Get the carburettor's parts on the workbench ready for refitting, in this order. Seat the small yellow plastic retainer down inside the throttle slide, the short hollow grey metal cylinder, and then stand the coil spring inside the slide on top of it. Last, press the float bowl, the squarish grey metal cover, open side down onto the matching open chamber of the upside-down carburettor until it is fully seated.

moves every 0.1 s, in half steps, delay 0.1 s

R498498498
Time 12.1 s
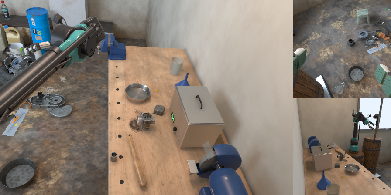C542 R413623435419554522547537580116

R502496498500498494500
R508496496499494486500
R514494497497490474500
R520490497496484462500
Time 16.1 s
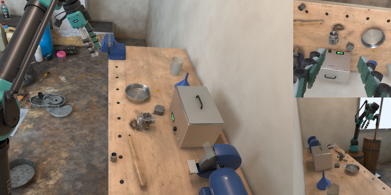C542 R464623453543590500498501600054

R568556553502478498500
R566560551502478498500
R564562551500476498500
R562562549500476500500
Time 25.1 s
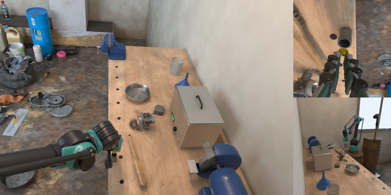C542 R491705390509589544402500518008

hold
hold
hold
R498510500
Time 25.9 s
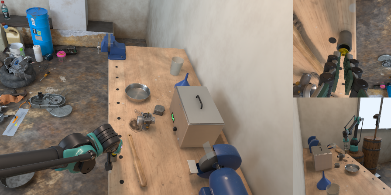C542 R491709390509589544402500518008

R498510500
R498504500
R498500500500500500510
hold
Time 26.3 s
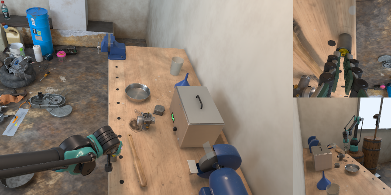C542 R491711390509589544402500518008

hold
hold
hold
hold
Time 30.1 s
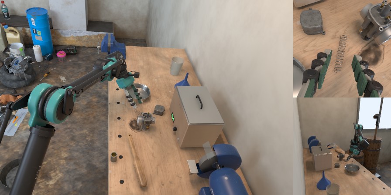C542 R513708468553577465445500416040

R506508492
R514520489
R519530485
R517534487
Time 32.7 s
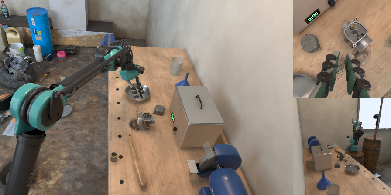C542 R514684457543587478428519434011

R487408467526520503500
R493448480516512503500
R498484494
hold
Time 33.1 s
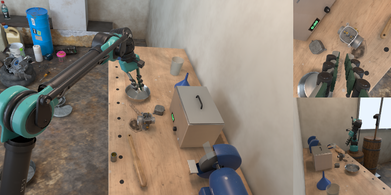C542 R512669452539591487420527446012

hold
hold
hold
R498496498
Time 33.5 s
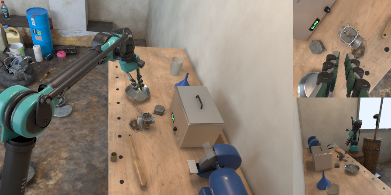C542 R512670452540591487420527446012

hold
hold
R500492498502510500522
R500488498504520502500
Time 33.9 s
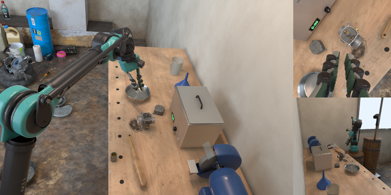C542 R512669452539591487420527447012

R500492500504532502500
R502502502504544502500
R504514506506552504500
R504522508508558504500
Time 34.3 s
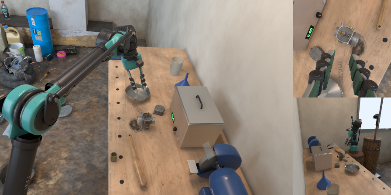C542 R512669453533592480408527471034

R504524510508560504500
R504524510506558504500
R506524510506558504500
R506524510508558504500
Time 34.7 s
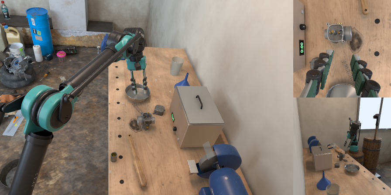C542 R513675456520594473404525514034

R504522510508558504500
R504522508508558504500
R506524510508560504500
R506524510508560506500
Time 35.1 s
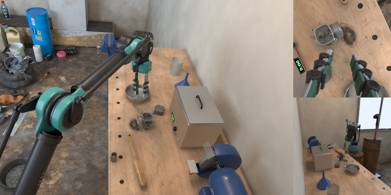C542 R515681458505596473418520554034

R504524510508558506500
R504524510508558504500
R504522512506558504500
R504522512508558504500
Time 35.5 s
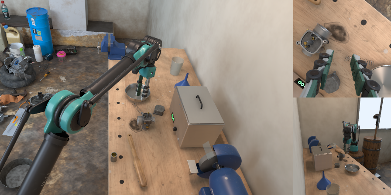C542 R516687461491597479449514585034

R506522510508560504500
R504522510508560504500
R506524512508558504500
R506522512508558504500
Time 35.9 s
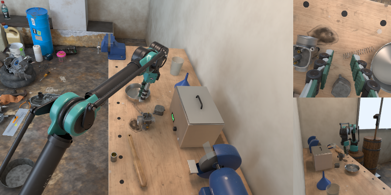C542 R517692464481598490490508599034

R506522510508558504500
R506522510508558504500
R504524508508558504500
R502524508508560504500
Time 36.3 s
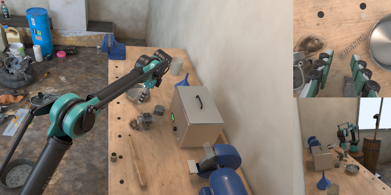C542 R519698467476597504532504595034

R502524506508558504500
R502522502508556502500
R502518500506550502500
R500514500506540502500
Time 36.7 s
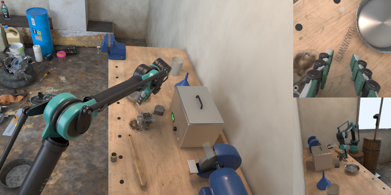C542 R519704468479596519568501573034

R500510500504526502500
R498504498502516500500
R498500498500508500500
hold
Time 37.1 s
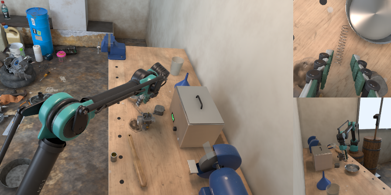C542 R519706469482595525580500560034

hold
hold
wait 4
R494510502500500500497
R490526506500498500500
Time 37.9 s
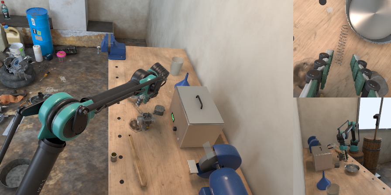C542 R519707469482595524580500560034

R488536508
R490540506
R492536504
R496530502
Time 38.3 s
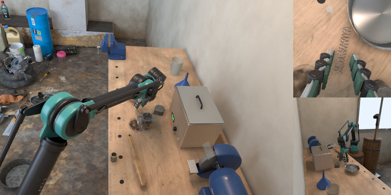C542 R517716470481595524580500560031

R498522500
R498516498500498500480
R498506498
R498500498
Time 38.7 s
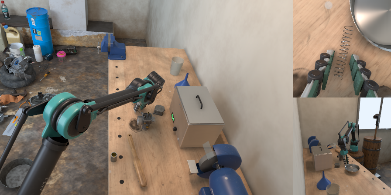C542 R517721471481595524579500561031

hold
hold
hold
hold
R500496498502500500494
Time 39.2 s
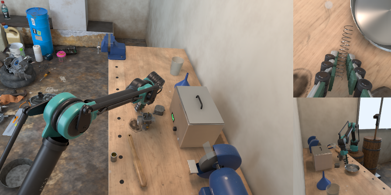C542 R517721471481595524579500561016

R498494496
R494480492500500498500
R490460488498498496500
R485436481498496494500
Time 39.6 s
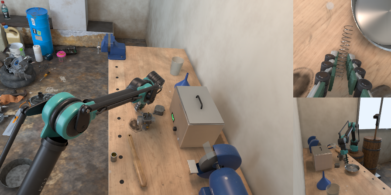C542 R516718470482595524579500561016

R479418473500494492500
R476406461499488482500
R478402451497480472500
R478402445496472462500
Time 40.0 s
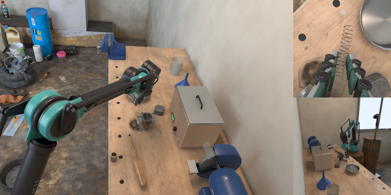C542 R512701464490597522574493567016

R480404439496468458500
R479408433496468454500
R479414427496468452500
R475424421494466452500
